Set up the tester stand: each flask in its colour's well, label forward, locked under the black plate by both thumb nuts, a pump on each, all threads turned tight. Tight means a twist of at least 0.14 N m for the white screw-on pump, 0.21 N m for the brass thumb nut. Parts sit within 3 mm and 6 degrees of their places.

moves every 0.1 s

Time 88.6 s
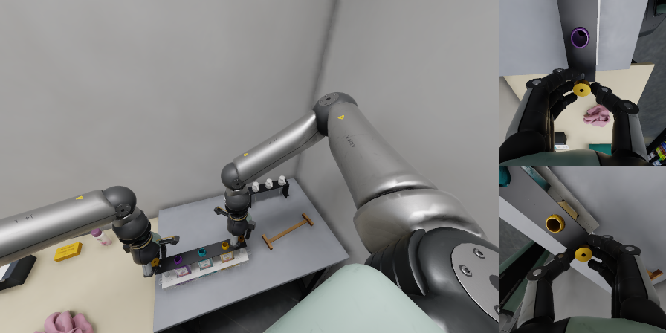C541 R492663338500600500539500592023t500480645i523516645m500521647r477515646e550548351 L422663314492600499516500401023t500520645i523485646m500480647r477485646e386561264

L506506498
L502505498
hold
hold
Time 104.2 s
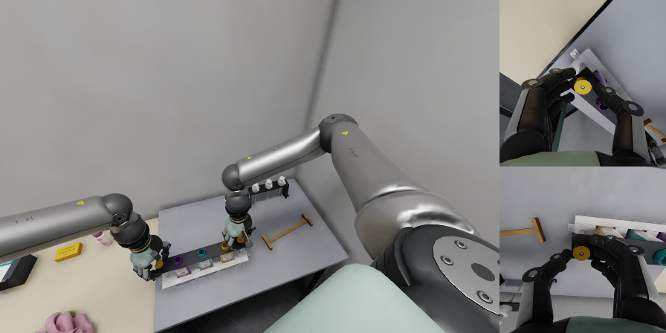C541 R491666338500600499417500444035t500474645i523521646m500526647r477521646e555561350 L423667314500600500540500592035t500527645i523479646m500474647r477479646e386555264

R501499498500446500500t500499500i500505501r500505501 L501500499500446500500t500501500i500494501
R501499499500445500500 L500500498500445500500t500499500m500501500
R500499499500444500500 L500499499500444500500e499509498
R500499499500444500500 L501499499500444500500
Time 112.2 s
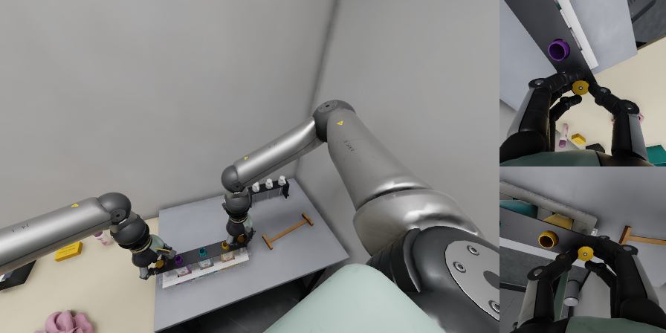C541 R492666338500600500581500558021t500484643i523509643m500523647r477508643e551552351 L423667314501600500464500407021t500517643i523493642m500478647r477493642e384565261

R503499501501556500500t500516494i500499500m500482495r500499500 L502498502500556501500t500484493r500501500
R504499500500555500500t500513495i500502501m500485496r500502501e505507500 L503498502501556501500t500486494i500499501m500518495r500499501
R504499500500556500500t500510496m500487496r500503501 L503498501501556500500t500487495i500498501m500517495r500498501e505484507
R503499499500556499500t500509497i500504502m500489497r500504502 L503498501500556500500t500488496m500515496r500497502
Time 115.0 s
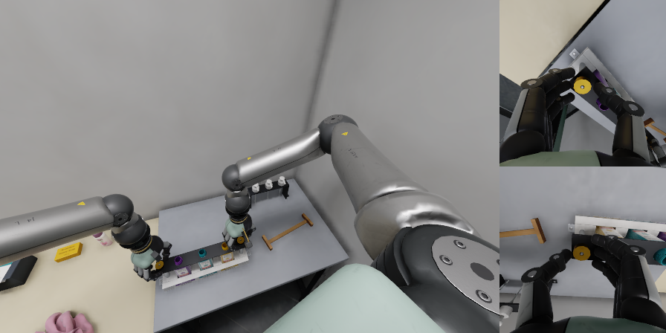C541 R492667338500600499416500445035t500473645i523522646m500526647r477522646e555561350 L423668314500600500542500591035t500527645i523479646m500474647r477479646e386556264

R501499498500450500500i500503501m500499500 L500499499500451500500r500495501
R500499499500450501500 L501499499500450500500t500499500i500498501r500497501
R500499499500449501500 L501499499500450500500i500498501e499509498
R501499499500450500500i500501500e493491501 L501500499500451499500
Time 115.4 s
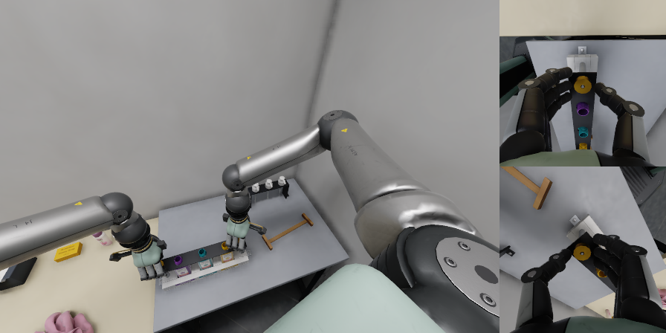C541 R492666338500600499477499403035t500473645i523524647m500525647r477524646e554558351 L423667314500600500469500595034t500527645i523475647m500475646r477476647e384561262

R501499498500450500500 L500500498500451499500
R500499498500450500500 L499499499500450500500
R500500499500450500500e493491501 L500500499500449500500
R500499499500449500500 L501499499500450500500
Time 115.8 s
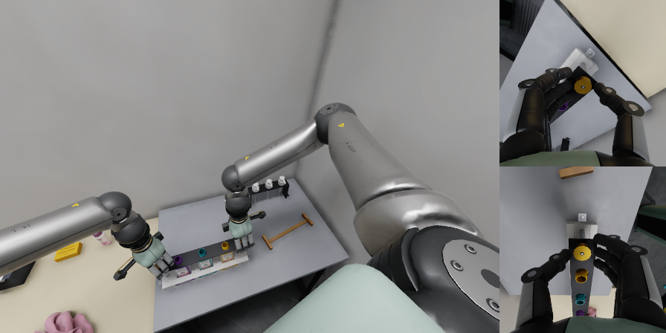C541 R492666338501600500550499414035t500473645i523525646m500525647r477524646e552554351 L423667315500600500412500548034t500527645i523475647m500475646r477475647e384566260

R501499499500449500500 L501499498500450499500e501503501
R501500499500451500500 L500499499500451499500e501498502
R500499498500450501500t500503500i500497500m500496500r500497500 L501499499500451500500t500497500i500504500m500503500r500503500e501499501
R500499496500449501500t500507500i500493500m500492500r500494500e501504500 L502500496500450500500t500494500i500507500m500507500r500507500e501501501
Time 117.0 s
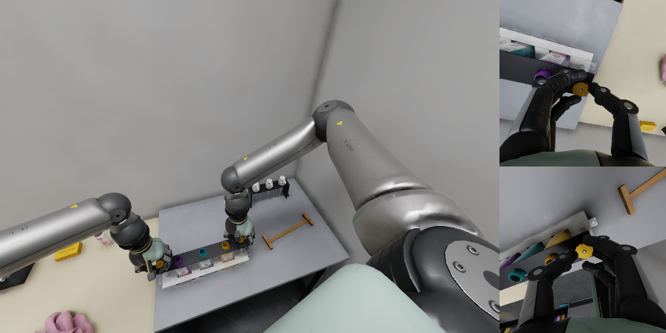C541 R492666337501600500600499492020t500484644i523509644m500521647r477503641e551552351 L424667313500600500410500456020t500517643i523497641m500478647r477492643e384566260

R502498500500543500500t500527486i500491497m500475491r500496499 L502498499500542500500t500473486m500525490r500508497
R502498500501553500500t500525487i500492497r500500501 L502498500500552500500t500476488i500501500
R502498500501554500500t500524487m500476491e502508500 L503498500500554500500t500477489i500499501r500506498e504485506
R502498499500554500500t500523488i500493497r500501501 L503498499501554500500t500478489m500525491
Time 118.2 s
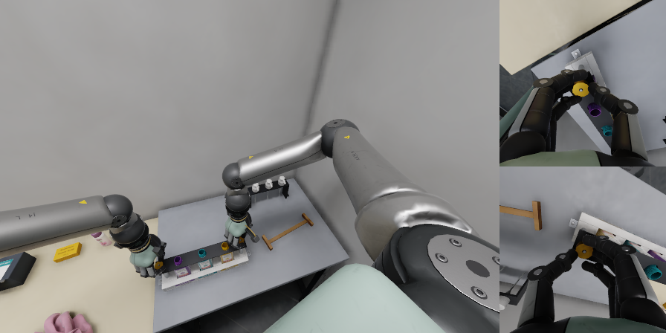C541 R492666339500600499428499430020t500483644i523509644m500521647r477504642e557564349 L422668314500600500523500597020t500517644i523497642m500479647r477493644e388550265

R500498498500555500500 L502498498500555500500e507491506
R500498498500555500500 L502498498500554500500t500482492e506496505
R500498498501556499500e499504500 L501499498501555500500e502501502
R499498498501556499500e496497501 L501498498501555500500e502501501
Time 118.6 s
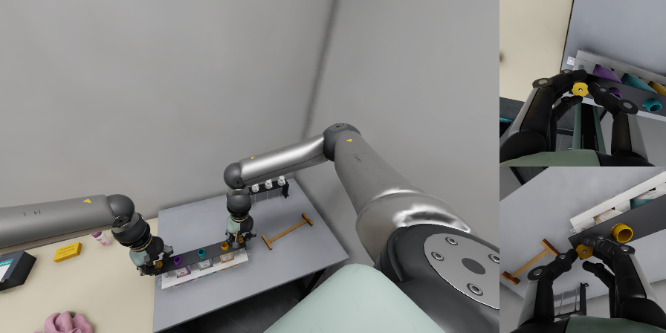C541 R492666339500600500401500513020t500484644i523507643m500521647r477505642e558566349 L422667315500600500590500543020t500517644i523497642m500479647r477495643e389547267

R499498498500551500500t500520491i500499499m500478492r500499500 L500498498500550500500t500482492m500522492r500499501e501502501
R498498500500534500500 L499499498500533500500
Ri500503501m500476491 L498499500500513500500m500525491
hold
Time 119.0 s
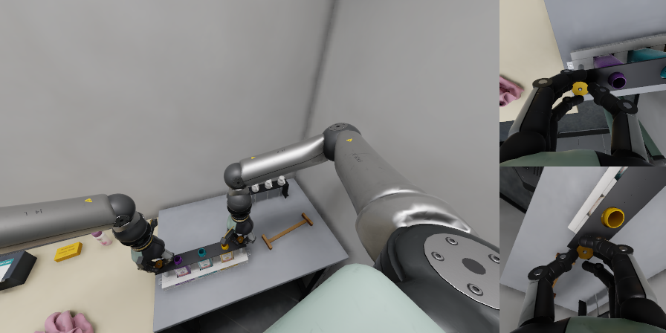C541 R493666339500600499413500549020t500484644i523503642m500522648r477504642e558566350 L423667316500600500600500506020t500516644i523497642m500478647r477496643e390547268

Rt500519491i500505502
R497498501501505501500t500518492i500506503r500501501 L498499499501505500500t500484493i500500501r500496502
R497498501501524500500 L498499499501523500500m500524491r500495502
R498498501501540500500e499502500 L499499499500539501500
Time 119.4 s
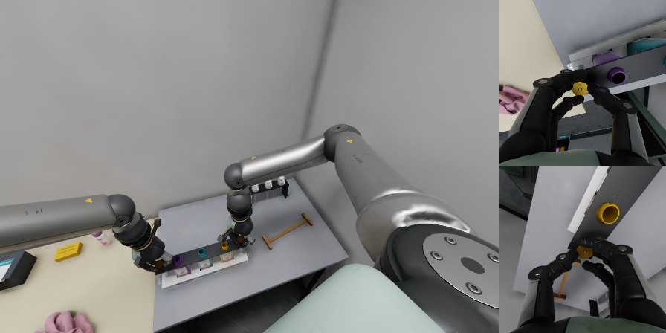C541 R493666339500600500426500567021t500484644i523502641m500522648r477505643e558567350 L423667316500600500599500484021t500516644i523496643m500478648r477497642e390546269

R497498501501530500500i500508503 L498500499500530501500
R498499502501513500500t500514494i500507503m500481494 Lt500488496m500519494r500494503
Rt500505498i500503501m500493498 Lt500496499m500507498r500498501
R498499503500502500500t500499500i500501500m500500499 Lt500501500m500500499r500499500
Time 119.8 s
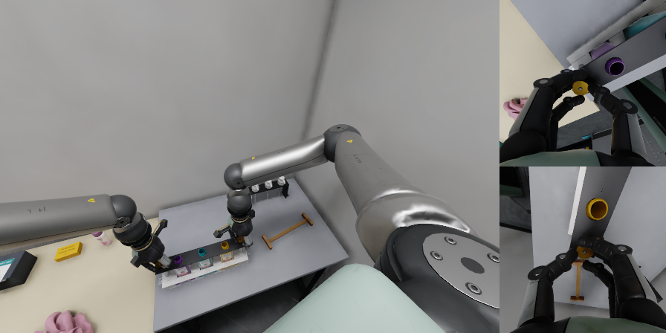C541 R493666339500600500439500580022t500483644i523501641m500523648r477505643e559567350 L423667316500600500594500467022t500517644i523497643m500477648r477498642e392544270

Rm500501500r500501500 Li500499500m500499500
Ri500503501r500502500 Lt500500499i500498500r500498500
Rt500501499i500504502m500502500 L499499501t500500499m500499500r500497501
Rt500499499i500507502m500503500r500504500 Lt500502500i500496501m500497500r500494502
Rt500494500i500518505m500506500r500511502 Lt500507500i500489502m500495500r500484504
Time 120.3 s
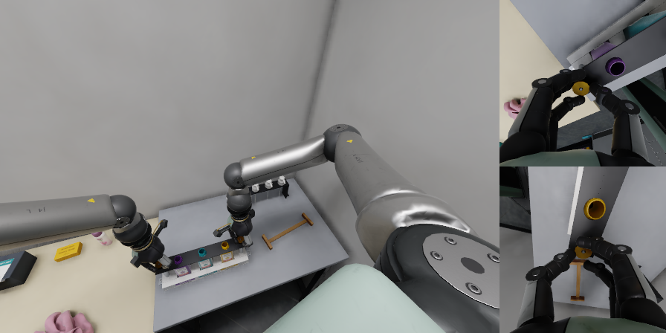C541 R493666339500600500440500580027t500480644i523500639m500525648r477507643e559567350 L423667315500600500594500466026t500520644i523495643m500475648r477498641e392544270

Rt500491500i500524506m500505499r500515503 Lt500511501i500483503m500495500r500473505
Rt500490500i500530507m500502499r500514503 Lt500508500i500484502m500497499r500472505
Rt500495500i500516503m500499499r500510502 Lt500504500m500500499r500482502
Rt500499500i500505501m500497500 Lt500500501i500494501m500502499r500496501
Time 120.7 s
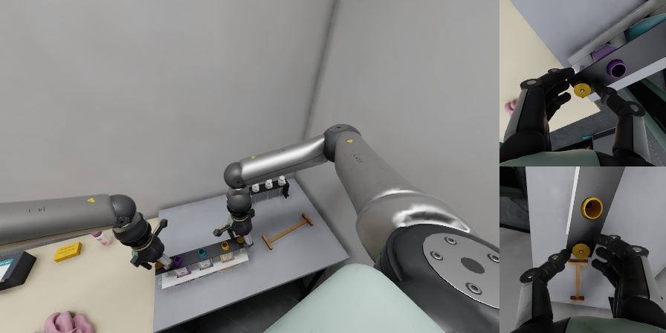C541 R493666339500600500440500580040t500471645i523528646m500528647r477522646e559567349 L423667315500600500594500466039t500528645i523478646m500471647r477472646e392544269

Rt500502501i500498501 Lm500503500r500502501
Rt500502500i500497500m500498500 Lt500499500r500504500
Rr500501500 Li500499500
hold
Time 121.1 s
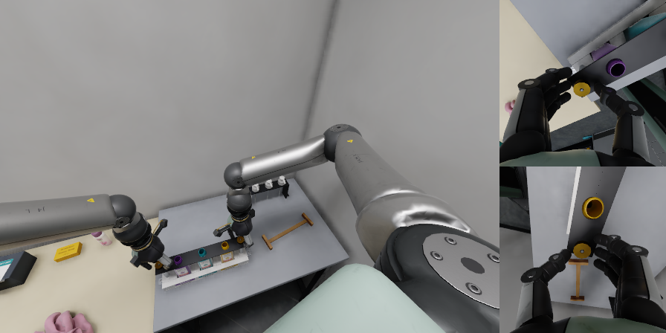C541 R493666339500600500440500580036t500472645i523526647m500526647r477525646e559567349 L423667315500600500594500466035t500527645i523475647m500474647r477474647e392544269

hold
R500484500e499486502 L499500497500488500500m500501500
R503470504500502500500e504473503 L498499495500478500500
R513471519500507500500 L498499497500484499500
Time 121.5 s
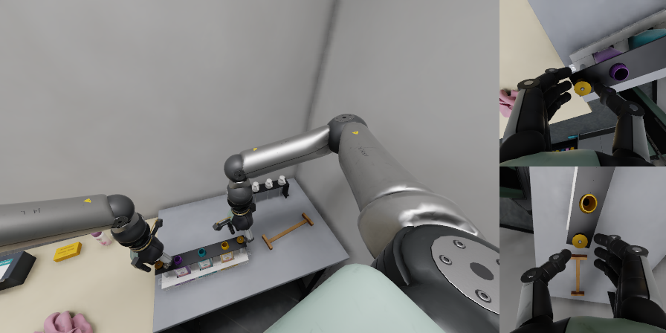C541 R493659340499600500441500581035t500473645i523525646m500526647r477525646e560560350 L423667315499600500598501482034t500527645i523475646m500475647r477474646e391545268

R524479536500511500500t500498500i500502500m500502500r500503500 L500499500t500499500i500501500m500502500r500501500
R530485546500514500500t500495500i500505500m500505500r500505500 Lt500495500i500505500m500506500r500505500
R532490549500515500500 L502500500500504501500t500492500i500508500m500509500r500508500
R532493549500515500500e519493495 L501500500500522501500t500489500i500511500m500506500r500510500
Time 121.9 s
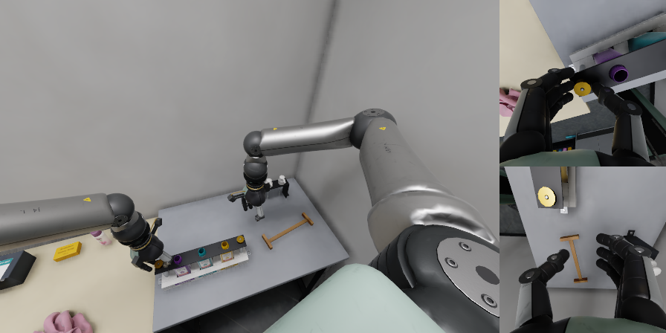C541 R505652359499600500458500591042t500470645i523529646m500529647r477529646e573556347 L423666315500600500599500485027t500524645i523479646m500479647r477478646e391545268

R531495548500515499500 L501499499500539500500t500495500i500505500m500501499r500504500
R530497548501515499500r500501500 L501499498501529500500t500501500i500505500m500501499r500505500
R531499548501515500500 L499500497501511500500t500501499i500496500r500497500
R530499547501515500500 Lt500505499i500493500m500498499r500494500
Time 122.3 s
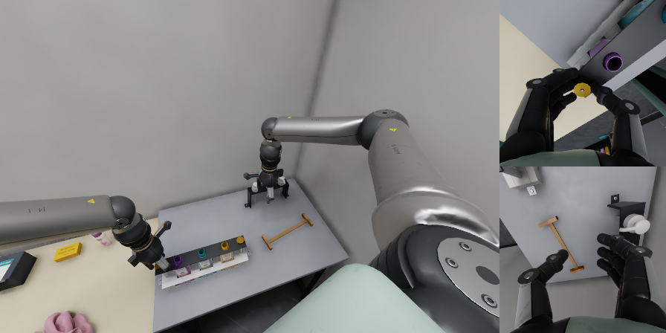C541 R520652383499600500483500599045t500468645i523530646m500531647r477530646e578556345 L423668315500600500586500449024t500522645i523483647m500480647r477483646e393543269

R530501547500515500500 L499499498t500507499i500490500m500494499r500491500
R530503548501515500500e487500505 Lt500507500m500493500
R530504548501515499500 L500499499t500504500m500496500
R528504544501513499500 Lt500501500
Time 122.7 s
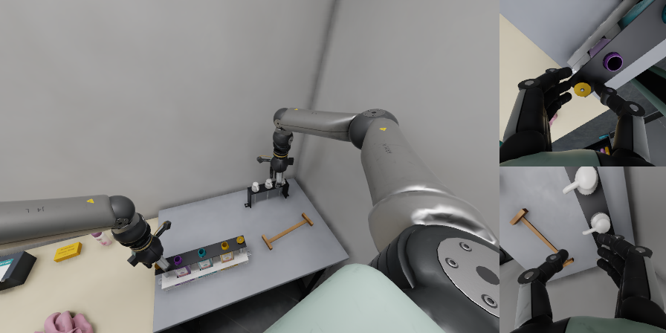C541 R533654405500600500505500600045t500468645i523530646m500531647r477530646e573556347 L423667315500600500586500449036t500528644i523475647m500474646r477475646e392542269

R524506537501512500500 Lm500501500
R518504528501509500500
R512502518501506499500
R506500507
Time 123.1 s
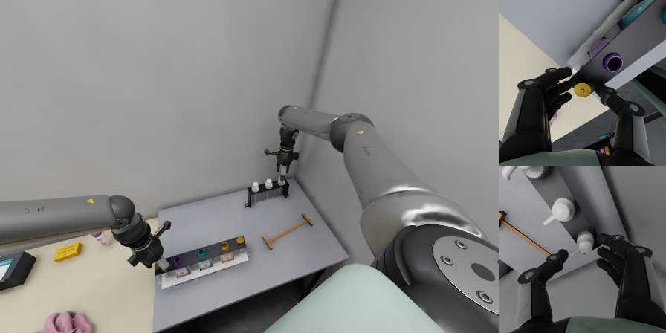C541 R541656416500600500517500599045t500468645i523530646m500531647r477530646e563560349 L423667315500600500586500449035t500528644i523475647m500475646r477475646e393542269

R502499500501501500500
hold
hold
hold
R499498498
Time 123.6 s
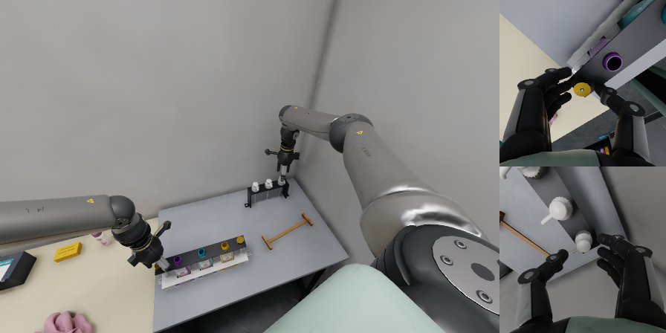C541 R541656417500600500518500598045t500468645i523530646m500531647r477530646e563560349 L423667315500600500586500449035t500528644i523475647m500475646r477475646e393542269

hold
hold
hold
R500499496 L499500498
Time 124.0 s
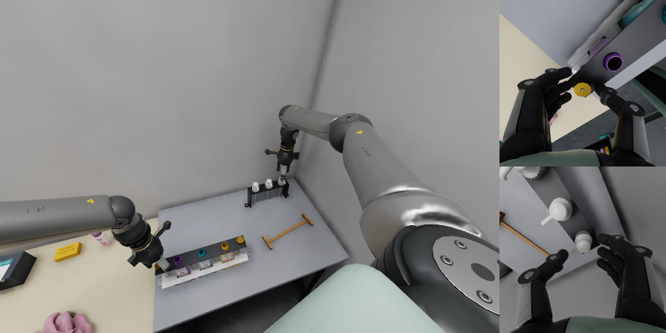C541 R541656417500600500518500598045t500468645i523530646m500531647r477530646e563560349 L423667315500600500586500449035t500528644i523475647m500475646r477475646e393542269

hold
hold
hold
R499507499500499500500m500499500 L499483498500499500500
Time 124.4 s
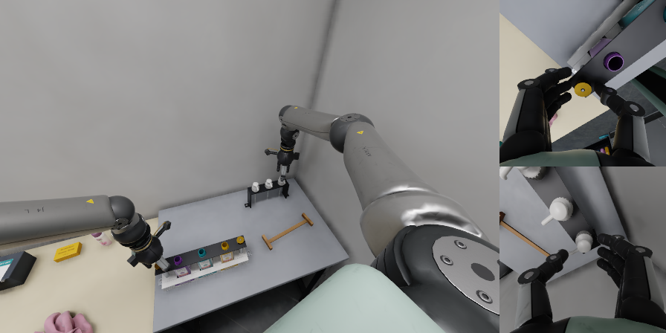C541 R541656417500600500517500598045t500468645i523530646m500531647r477530646e563560349 L423667315500600500586500449035t500528644i523475647m500475646r477475646e393543269

R500516499500498499500 L495467498501495500500
R500521498 L478461498506481502500
R500522498t500501500i500499500m500498500r500499500 L462462496511466503500
R499518497500500500500t500505500i500495500m500495500r500495500 L453464495514458502500e463494456
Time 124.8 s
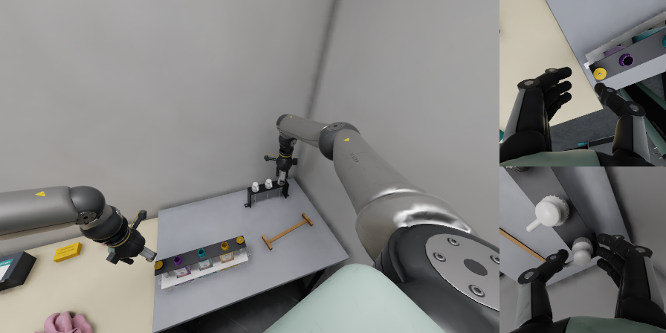C541 R541665417501600500516500599044t500468645i523530646m500530647r477530646e557566349 L414652315496600509597506475035t500528644i523475647m500475646r477475646e384533258

R499512496t500508500i500492500m500494500r500492500 L451467495515457500500e465501454
R499506497t500510500i500490500m500494500r500490500 L452470496516459499500
Rt500504500i500495500m500494500r500495500 L459473497515464498500
Rt500499500i500496500m500498500r500496500 L470479498512472497500
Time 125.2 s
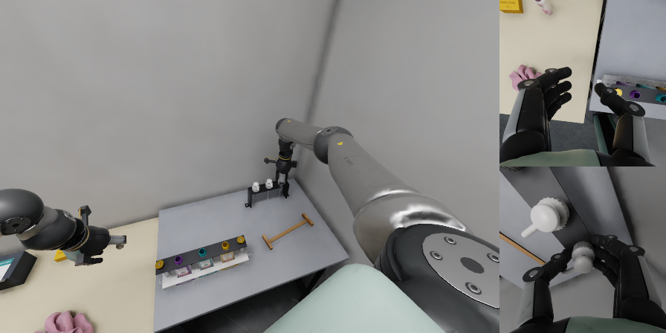C541 R541668418501600500516500599032t500475645i523521646m500525647r477522646e555569350 L394640314486596526593503536035t500528644i523475647m500475646r477475646e372533240

Rt500511497i500496499m500493498r500496499 L480485498508481498500
Rt500523491i500490497m500487496r500490497 L490493499504491499500
Rt500529487i500488495m500484494r500488495
Rt500522490i500492497m500484495r500492497 L500499499
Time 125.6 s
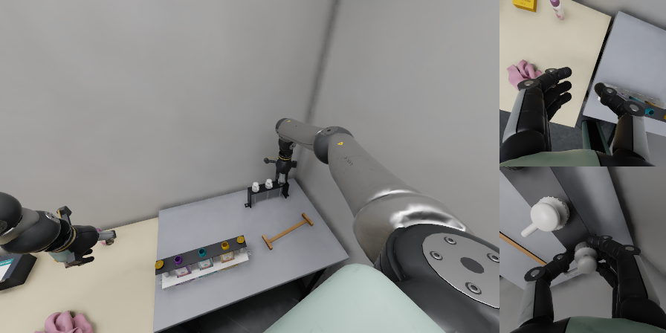C541 R541668417501600500516500599028t500481643i523511643m500527647r477515644e555569350 L388636314484594531585498552035t500528644i523475647m500475646r477475646e369533234

Rt500519493i500496499m500481495r500494498
Rt500515495i500500501m500479494r500495499
Rt500514495i500501501m500481495r500496499
Rt500513496i500502501m500482496r500497500 L501500500
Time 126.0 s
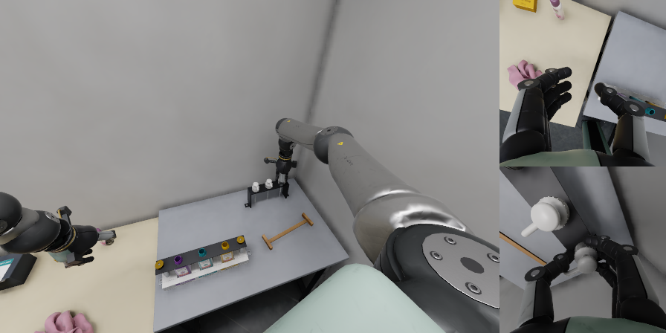C541 R541668417501600500516500599029t500480643i523510643m500527647r477514645e555569350 L388636314484594531586498552035t500528644i523475647m500475646r477475646e369533234

Rt500512496i500502501m500486497r500498500
Rt500510497i500503501r500499500
Rt500509497i500503501m500488497
Rt500508498i500503501r500501500
Rt500507498m500489498
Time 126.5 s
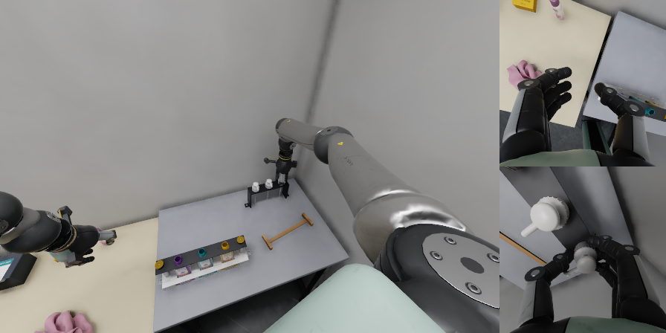C541 R541668418501600500516500599029t500479644i523514645m500526647r477515645e555569350 L389636315484594531586498552035t500528644i523475647m500475646r477475646e369533234

R501491498t500506498
R500476498i500502500
R500458498m500486496
R501445497t500506498e512468502
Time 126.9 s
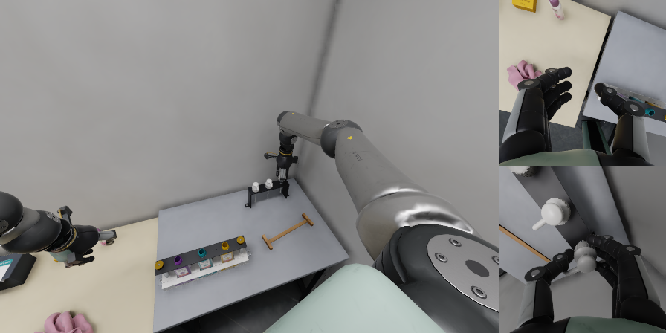C541 R541659417500600500516500599030t500479644i523516645m500526648r477516645e560563349 L389636314484594531586498552035t500528644i523475647m500475646r477475646e369533233

R499439495500496500500e510461500
R496439493500489500500e505458498
R491449488500476500500t500508497i500499500e505463497 L499499499500499500500
R485464482499460500500r500499500e505473496
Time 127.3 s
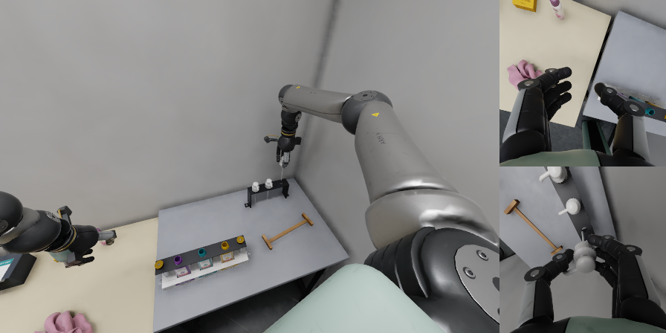C541 R539634415500600501496499600030t500478644i523516645m500526647r477516645e567545348 L388635314483594530585498552035t500528644i523475647m500475646r477475646e369533234

R481477477499450500500t500509497i500498500e505480496
R478484475500446500500m500486496r500498499e505484496
R476488473500445500500e502486497
R476492472499447500500e498488498
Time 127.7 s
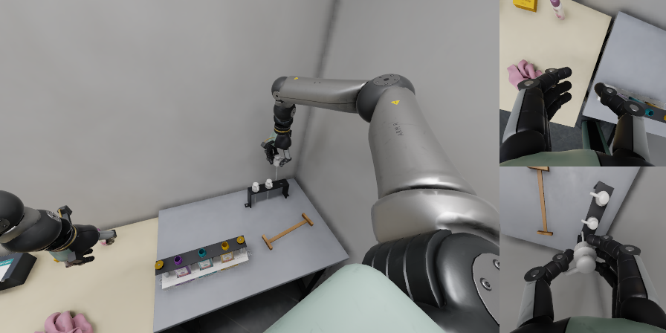C541 R530627405500600501427500568029t500479644i523514645m500526647r477515645e571537346 L388636315483594530585498553035t500528644i523475647m500475646r477475646e369533234

R475494471499447500500e495489499 L500500498
R475496471500446500500r500500501e495490499
R475497472500447501500e495491499
R475499471499446500500e493494500
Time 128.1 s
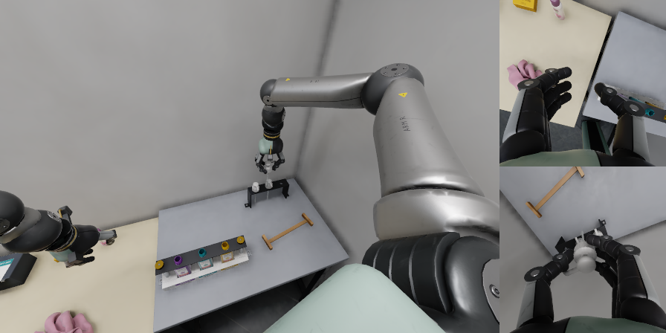C541 R519626393500600501400500494029t500479644i523514645m500526647r477515645e571532345 L389636315483594530585498552035t500528644i523475647m500475646r477475646e369533234

R474499471499446500500t500508498i500501500r500499499
R474499471500447500500
R474498471500446501500t500507498m500487496
R474499471499446501500r500501500e485489500
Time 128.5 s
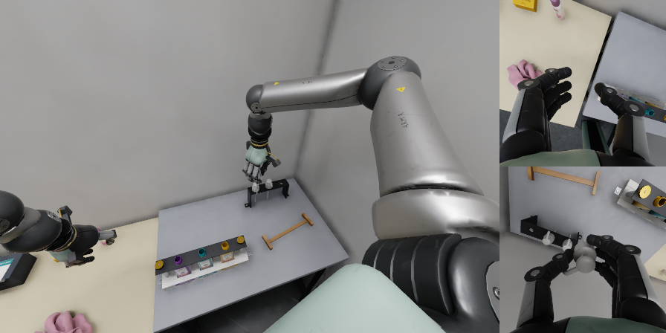C541 R509626382500600501429501429030t500478644i523515645m500526647r477515645e568529345 L389636315483594530585498552035t500528644i523475647m500475646r477475646e369533234

R474499471499447500500
R475499471500447500500t500508498r500500501
R474499471500446501500e482497502
R475499471499447501500r500499500e481499502
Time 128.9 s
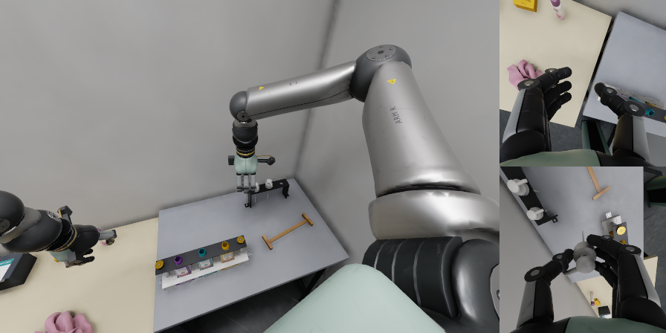C541 R496626369500600500513500401030t500478645i523515645m500525647r477516646e561525345 L389636315483594530585498552035t500528644i523475647m500475646r477475646e370533234

R476500471499447500500
R475500471500446500500m500488497
R474500471500446501500t500507498
R474501471500446501500e471490497
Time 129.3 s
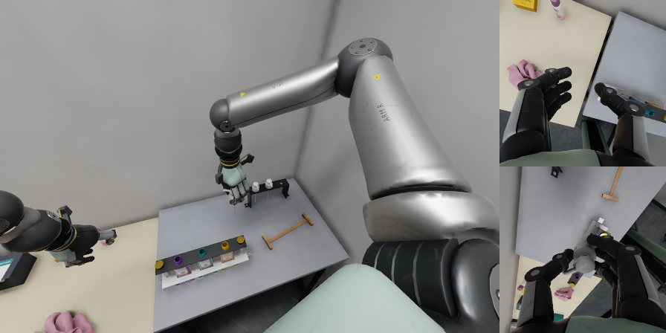C541 R485626357500600500581500442030t500478645i523515645m500525647r477515645e551522345 L389636315483594530585498553035t500528644i523475647m500475646r477475646e370533234

R475502471500446501500e469489495
R475502471499447500500r500501500
R476503471499447500500t500506498
R475503471500446501500
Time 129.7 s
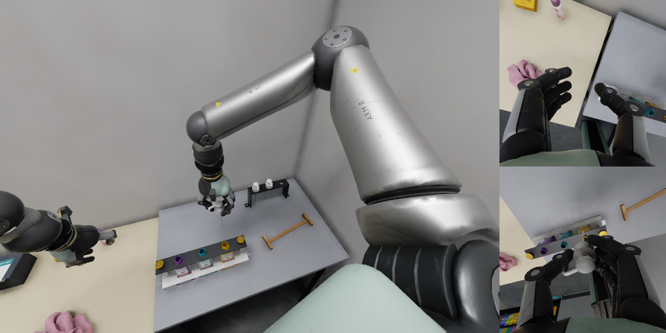C541 R473627344501600499598499519030t500478645i523515645m500525647r477516645e538518343 L389636315483594530585498553035t500528644i523475647m500475646r477475646e370533235

R475503471500446501500
R476503472500446501500e465492487
R477504473499448501500
R478503474499452500500t500508498r500499500
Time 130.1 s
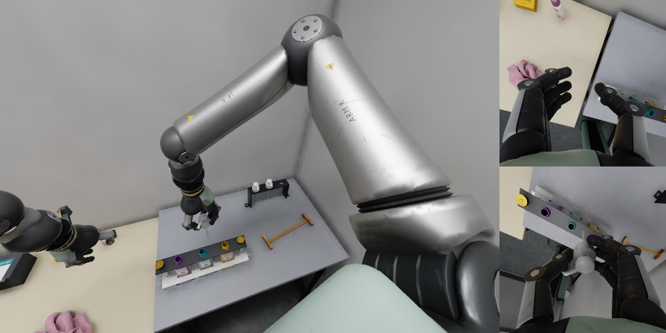C541 R464629334500600500562500579030t500478645i523515645m500525647r477516645e524514337 L389636315483594530585498553035t500528644i523475647m500475646r477475646e370533234

R483506479500463500500
R490510488500477501500
R497510495500489501500
R501504498500496501500
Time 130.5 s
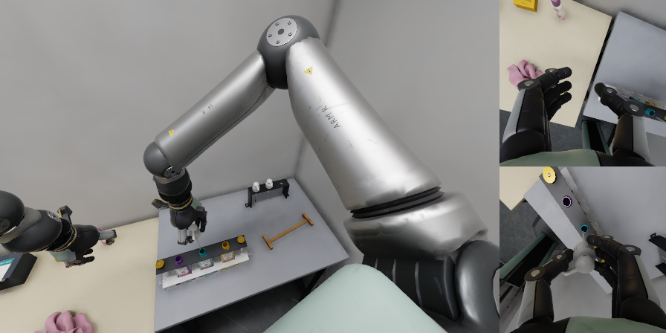C541 R457633327501600500517500599030t500478645i523515645m500525647r477515645e516515335 L389636315483594531585498552035t500528644i523475647m500475646r477475646e370533235

Rt500506498m500489497
hold
R501499499i500501500r500501500
hold
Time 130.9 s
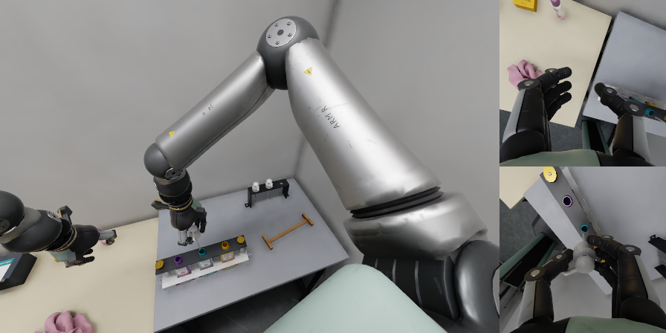C541 R457633326500600500516500599030t500478645i523515645m500525647r477516645e516515335 L389636315483594530585498552035t500528644i523475647m500475646r477475646e370533235

hold
Rt500507498m500488497
Ri500499500r500499500
Rt500508498
R502499500
R503500501
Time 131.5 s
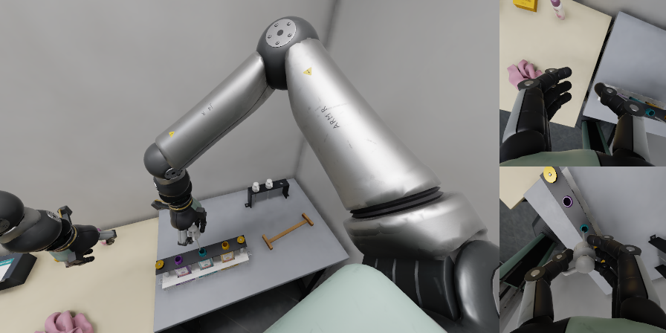C541 R457633326500600500516500599030t500478645i523515645m500525647r477516645e516515335 L389636315483594530585498552035t500528644i523475647m500475646r477475646e370533235

R503500501
R503500500t500506498i500501500m500490497
Ri500501501r500501500
Rt500505499m500490498
